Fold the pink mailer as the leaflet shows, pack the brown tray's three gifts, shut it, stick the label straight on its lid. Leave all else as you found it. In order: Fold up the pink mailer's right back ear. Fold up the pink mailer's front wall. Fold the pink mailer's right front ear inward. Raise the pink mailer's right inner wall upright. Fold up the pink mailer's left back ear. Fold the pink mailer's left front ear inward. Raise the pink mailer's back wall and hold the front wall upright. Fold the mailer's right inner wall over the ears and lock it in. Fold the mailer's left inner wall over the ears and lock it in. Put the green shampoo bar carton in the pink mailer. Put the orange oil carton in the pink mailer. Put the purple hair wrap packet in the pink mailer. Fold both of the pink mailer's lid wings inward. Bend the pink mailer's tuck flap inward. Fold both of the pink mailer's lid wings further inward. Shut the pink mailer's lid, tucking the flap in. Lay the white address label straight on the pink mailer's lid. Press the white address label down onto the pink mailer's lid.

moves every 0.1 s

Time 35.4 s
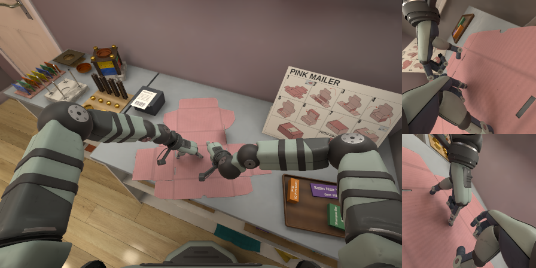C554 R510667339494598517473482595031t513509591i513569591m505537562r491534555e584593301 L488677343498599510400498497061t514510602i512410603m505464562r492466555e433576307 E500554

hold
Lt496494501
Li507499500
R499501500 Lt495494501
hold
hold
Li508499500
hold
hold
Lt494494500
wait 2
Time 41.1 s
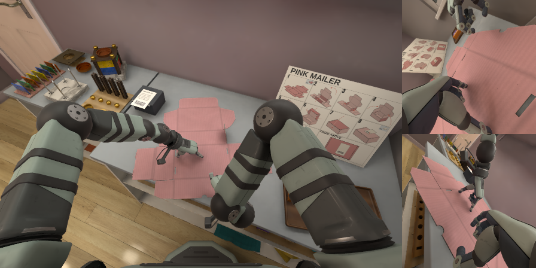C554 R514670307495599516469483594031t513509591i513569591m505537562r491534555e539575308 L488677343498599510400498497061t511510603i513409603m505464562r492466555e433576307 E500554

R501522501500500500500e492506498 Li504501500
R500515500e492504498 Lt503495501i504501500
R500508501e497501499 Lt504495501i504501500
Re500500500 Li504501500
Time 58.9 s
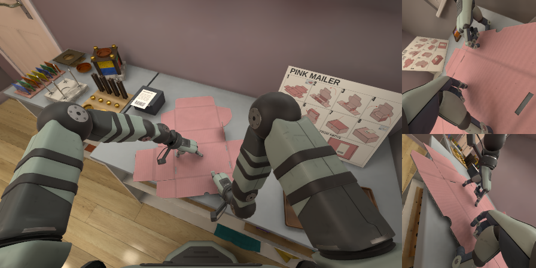C554 R516678313494599515463484592032t513508591i513569591m505537562r491534555e535569307 L488677345498599511400498495061t512511602i513410603m505464562r492466555e432576307 E500554

R499500508
R499500509t498504499
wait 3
Rt497505499
L498520490
hold
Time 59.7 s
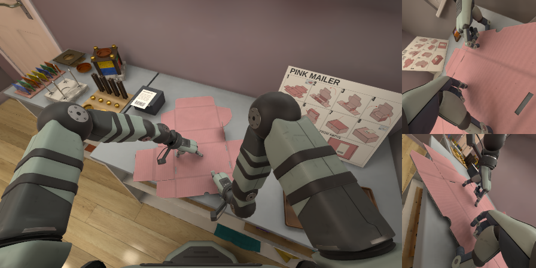C554 R516678314494599515464484592032t513508591i513569591m505537562r491534555e535569307 L488677345498599511400498495061t512511602i513410603m505464562r492466555e433576307 E500554

R500500504501500500500t497506498
R499499509502500500500e504500501
R499495512e510496502
R499489514e510490501
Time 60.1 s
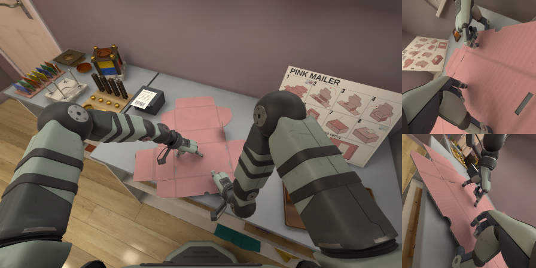C554 R516676314494599515464484592032t514508591i513569591m505537562r491534555e537568308 L488677345498599511400498495061t512511602i513410603m505464562r492466555e433576307 E500554

R498484516t496506498e509484500
R497479520502500500500 Lt498494501i512502500
R497475526
R497474533
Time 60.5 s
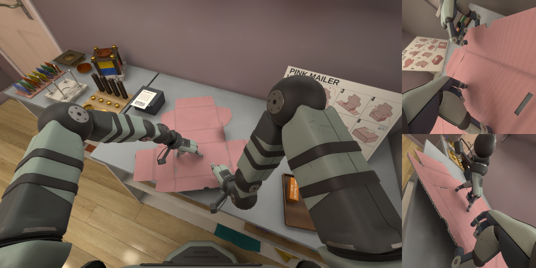C554 R515667318494599515463484592033t514507591i513569591m505537562r491534555e541560308 L488677345498599512400498494061t512511602i513410603m505464562r492466555e432577308 E500554

R496477539t495508497
R495484544t495508497
R495494546 L498521491t499494501
R496502543
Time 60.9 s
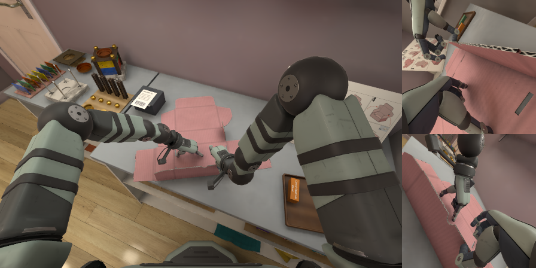C554 R514661333494599516464483592026t510514589i513569591m505537562r491534555e543550304 L488677344498599511400499495062t513511602i513410603m505464562r492466555e433576307 E500554

R498506535t499500499
R499513527t499499500 L497520489
R499516519t500498500 L497519489
R499513514t500497500 Li511502500
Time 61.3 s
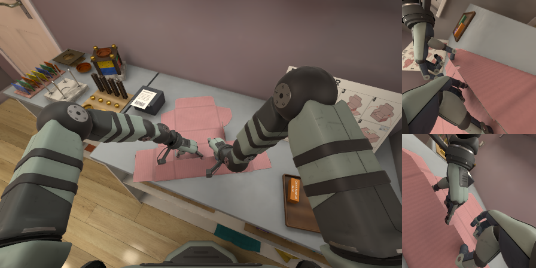C554 R513665343494598517463482591026t510514589i513569591m505537562r491534555e542555306 L488677344498599511400499495061t513511602i513410603m505464562r492466555e433576306 E500554

R499508509t501496501
R500505505
Rt502497500 Li511502500
Rt502497500 L498519490
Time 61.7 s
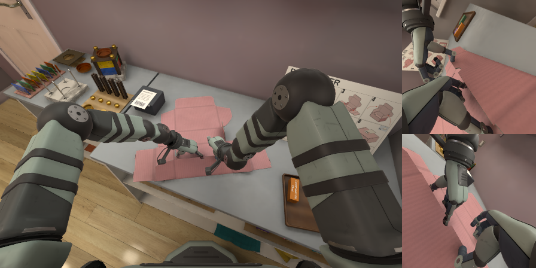C554 R512666345494598517463482591029t511511590i513569591m505537562r491534555e542556306 L488677344498599511400498495061t512511602i513410603m505464562r492466555e433576307 E500554

L498520490
Rt502497500 Li510502500
Rt502497500
hold
Rt503497500
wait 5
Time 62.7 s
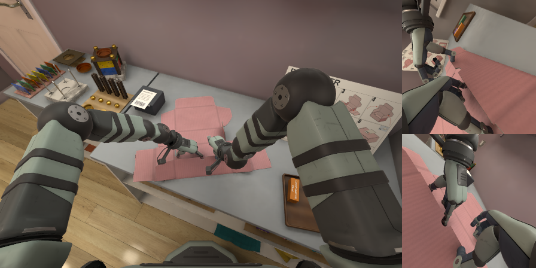C554 R513665345494598517463482591031t513509591i513569591m505537562r491534555e542556306 L488677344498599511400498495061t513511602i513410603m505464562r492466555e433576307 E500554

Rt503498500
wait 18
Rt503499500
hold
hold
Li510502501
hold
hold
hold
hold
Li510502501
hold
Rt503497501i500501501
R500502494t504493505i499505505
R501496487t504487509i500505508
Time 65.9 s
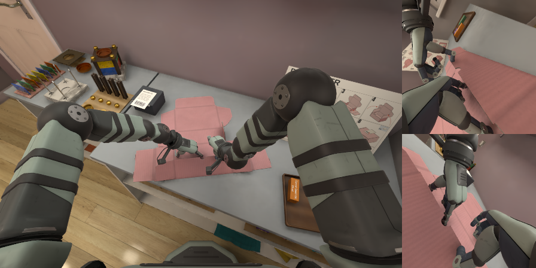C554 R513665345494598517463482591032t513509592i513571593m505537562r491534555e542555306 L488677344498599511400498495061t513511602i513410603m505464562r492466555e433576307 E500554

R502487476t503482512i500510512
R504476469t500487508i500511509
R510475466502499500500t499492503i500511504 L497519490
R518479468502497499500t498498500
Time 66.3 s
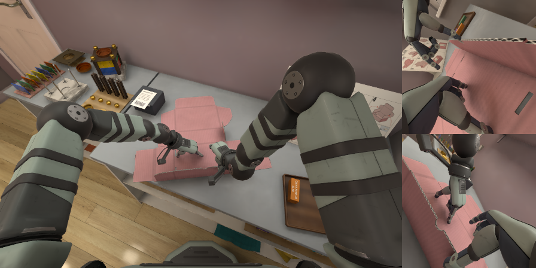C554 R515657332494598518463481591058t516491603i512585605m505537562r491534555e543546303 L488677344498599511400498495061t513511602i513410603m505464562r492466555e433576306 E500554

R525488474503496498500t497500500
R530496479503495497500e524502503
R532501483503495497500i500501500e533515507
R533502485504495497500t499500500e542525510
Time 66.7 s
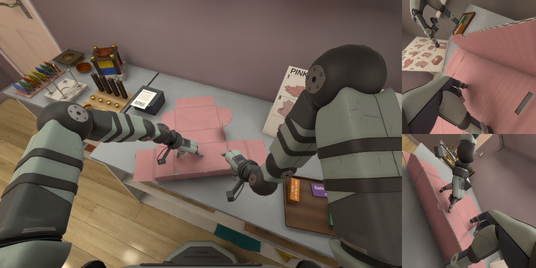C554 R527654322496597522456479587059t513491603i512588604m505537562r491534555e553546303 L488677344498599511400498495061t513511602i513410603m505464562r492466555e433576306 E500554

R533502486504495497500e551533508
R534502486504494497500e561536501 Li510502501
R538503484505493497500e570537491
R543503482506492497500e579532475
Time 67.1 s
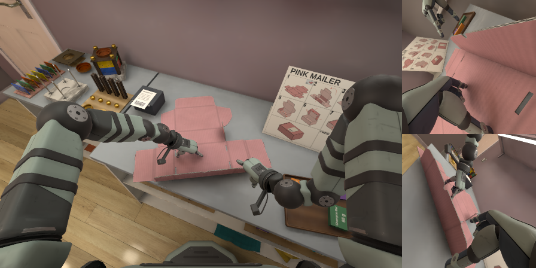C554 R542654316498596528448475582059t513491603i512588604m505537562r491534555e578560304 L488677344498599511400498495061t513511602i513410603m505464562r492466555e432576306 E500554

R542507482507493497500e577527465
R534513484506494497500e562524462
R521524491504497499500e545530466
R509531497503500500500e528537475 Le504513500
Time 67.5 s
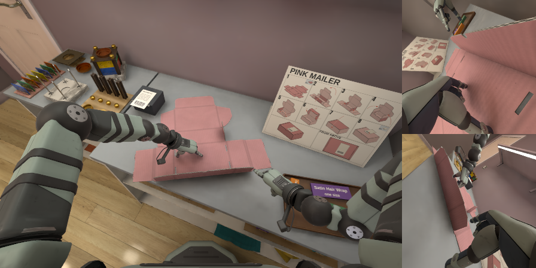C554 R556660310498593536441470575059t513491603i512588604m505537562r491534555e605572290 L488677344498599511400498495061t513511602i513410603m505464562r492466555e432576307 E500554

R503528500502502500500e512535486
R500520500e505525491
R498510501501501501500e504512495
hold
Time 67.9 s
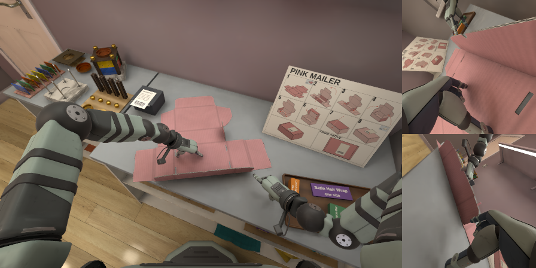C554 R557669310499593538443468576059t513491603i512588604m505537562r491534555e609583285 L488677344498599511400499495061t513511602i513410603m505464562r492466555e432576306 E500554

R499500500500500500500
hold
hold
hold
hold
hold
Lt497493501
hold
hold
Li509502500
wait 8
Li510501500
Li510501500
Li510501500
Li510501500
Li510501500
Li510501500
Li510501500
Li510501500
R500500501 Li510501500
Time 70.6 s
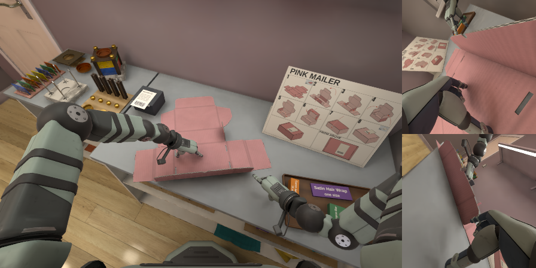C554 R557669310499593538443468576059t513491603i512588604m505537562r491534555e609583285 L488677344498599511400498495061t513511602i513410603m505464562r492466555e432576307 E500554

R499500505499500500500 Li510501500
R498501510 Li510501500
R498500516 Li510501500
R497497521499500499500 Li510501500
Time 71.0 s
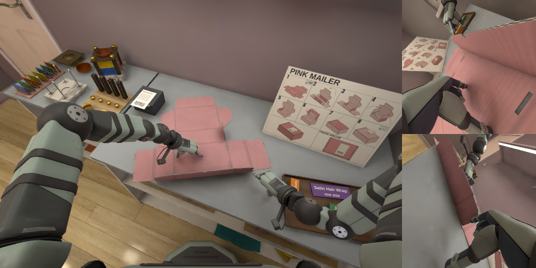C554 R556669315499593537443469576059t513491603i512588604m505537562r491534555e607580287 L488677344498599511400498495061t513511602i513410603m505464562r492466555e432576307 E500554

R495495523 Li510501500
R493495522 Li510501500
R490495519499501501500 Li510501500
R485494517497503502500 Li510501500
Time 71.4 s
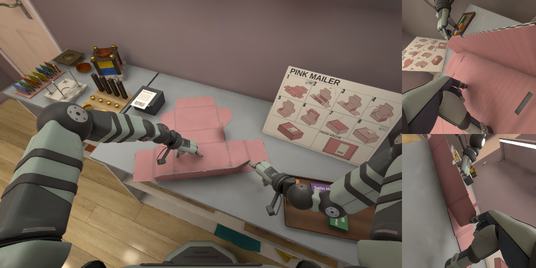C554 R553667323499594535444470577058t513491603i512587605m505537562r491534555e602574292 L488677344498599511400498495061t513511602i513410603m505464562r492466555e432576306 E500554

R482493514495504502500 Li510501500
R480492511494505502500i501502499 Li510501500
R481493507494504503500i501503499 Li510501500
R485495505495504502500 Li510501500
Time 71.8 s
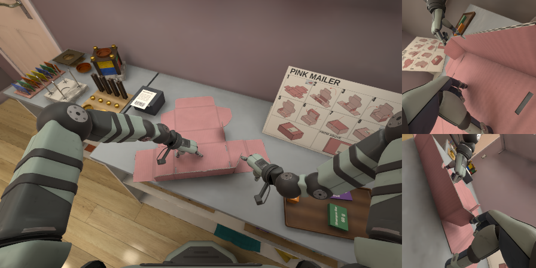C554 R545664327497596527450475583058t513491603i512586605m505537562r491534555e595567296 L488677344498599511400498495061t513511602i513410603m505464562r492466555e432576306 E500554

R491497503 Li510501500
Ri501505498
R499500500500500501500 Li510501500
Ri501505498
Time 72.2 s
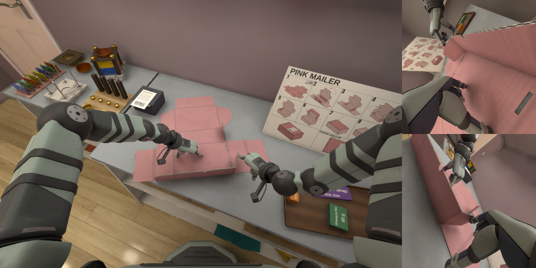C554 R543664327497597526452476584058t513491603i513586605m505537562r491534555e593565297 L488677344498599511400498495061t513511602i513410603m505464562r492466555e432576306 E500554

hold
Ri500506498
hold
hold
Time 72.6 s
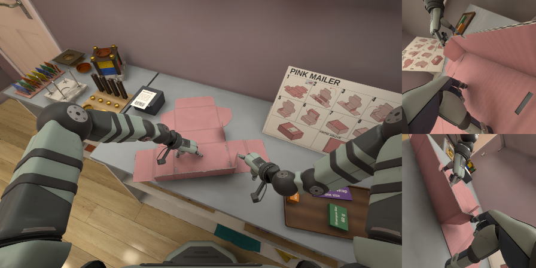C554 R543664327497597526452476584060t513491603i513590604m505537562r491534555e593565297 L488677344498599511400498495061t513511602i513410603m505464562r492466555e432576306 E500554

hold
R492499502498502501500t500503501i500502499 Li511502500
R485497503496503502500t500508500i500496502
R481497503495504502500t500509498i500494502
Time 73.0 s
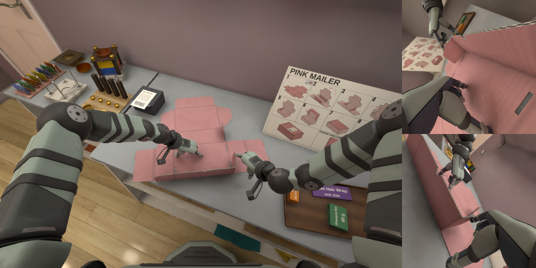C554 R539663328496597522455478586054t513496604i512588604m505537562r491534555e591563299 L488677344498599511400498495062t513511602i513410603m505464562r492466555e432576306 E500554

R481498501495504502500t500507496i500492502
R482498499496504503500t500505494i500492498
R483499498496504503500t500504494
R484500497497503502500t500506493i501495494
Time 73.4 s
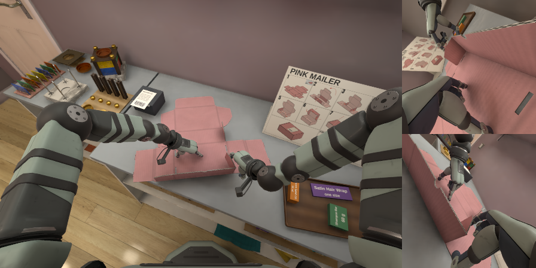C554 R532663327493598516461482590041t513503597i512577603m505537562r491534555e585561301 L488677344498599511400498495062t513511602i513410603m505464562r492466555e432576306 E500554

R485501497t500506493i501497494
R490502499t500506494i500497494 Lt496493501i510501500
R495502502500501500500t500505497i500497494 Li510501500
R499503503t500505498i500496494 Li510501500
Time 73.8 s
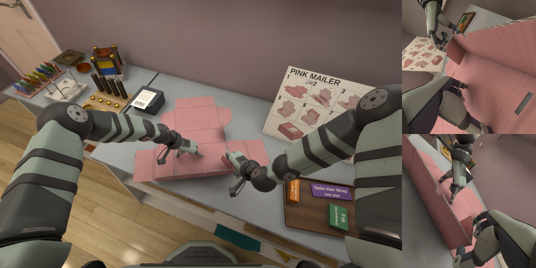C554 R529663327493598516463483591031t513510591i512572595m505537562r491534555e581561303 L488677344498599511400498495061t513511602i513410603m505464562r492466555e432576306 E500554

R498503503500501500500i500496495 Li511501500
R498503503t501505499i501496497 Li511501500
R498503504500501500500t501505500i501496499 Li511501500
R496502502i501496500 Li511501500
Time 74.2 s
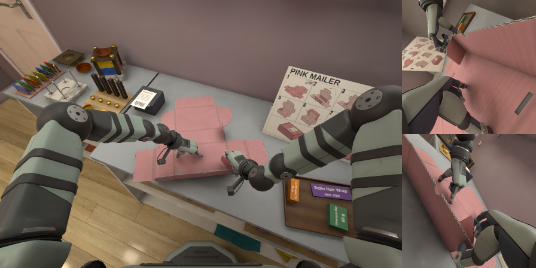C554 R528664328493598516464483592024t514515590i513567591m505537562r491534555e580562304 L488677344498599511400498495061t512511602i513410603m505464562r492466555e432576306 E500554

R494501500500501500500t500498500i501495500 Li511502500
R492501498i501495500 Lt497493501
R492501497500501500500t500497500i500495500
R493502496i500495500
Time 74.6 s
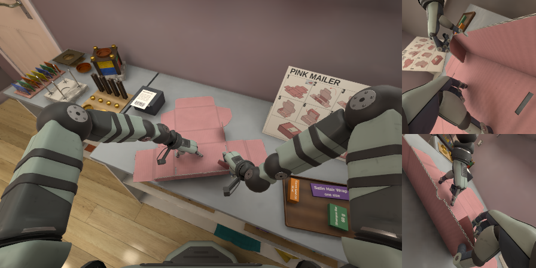C554 R525665327494598516465482592024t513512590i514561592m505537562r491534555e578563304 L488677344498599511400498495061t513511602i513410603m505464562r492466555e432576306 E500554

R493502496500501500500i500495500
R494501496500502500500i501495500
R496501497i501495500
R496501497i501495500
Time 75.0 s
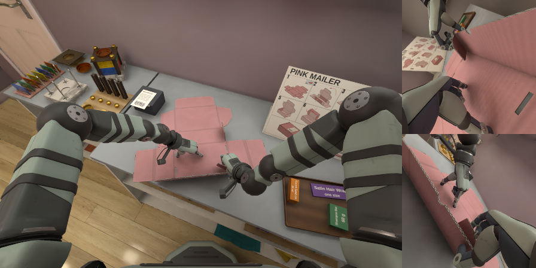C554 R523665326494598516467482593021t513512590i515555592m505537562r491534555e576565305 L488677344498599511400498495061t513511602i513410603m505464562r492466555e432576306 E500554

R497501497500501499500i500495500
R497501497t500502500i500499499
R497501497499501500500t500505500i500497498m500500498r500500499
R498501497500502500500t500509498i501494496m500500497r500500497
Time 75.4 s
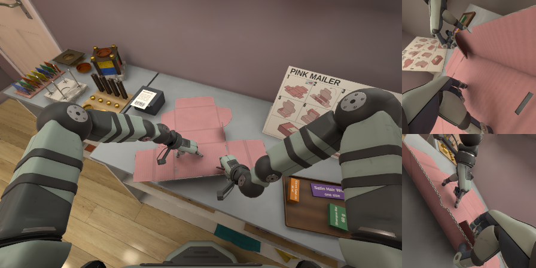C554 R522665324495599516468483593017t513515591i515552591m505537561r491534555e575566306 L488677344498599511400498495061t513511602i513410603m505464562r492466555e432576306 E500554

R499501497500502500500t500509498i501493496
R498501497t501504499i501495499m500500497
R498500497500501500500t501502500i500497501m500500497r500500498
R499500498500501500500t501501500r500500498
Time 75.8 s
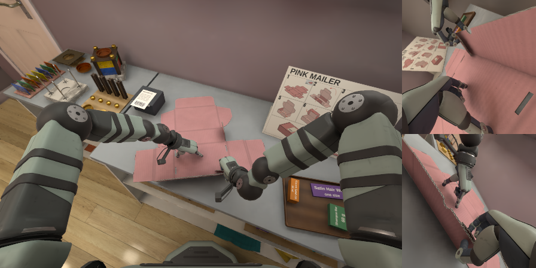C554 R521666323495599516470483594008t514521590i516547590m505537557r491534552e575567306 L488677344498599511400498495061t513511602i513410603m505464562r492466555e432576306 E500554

R500501499500501500500t501503500i500497500m500500497r500500498
Rr500500498
Rt501503500i501497500m500500498r500501498
Rt500503500i500497500m500501498
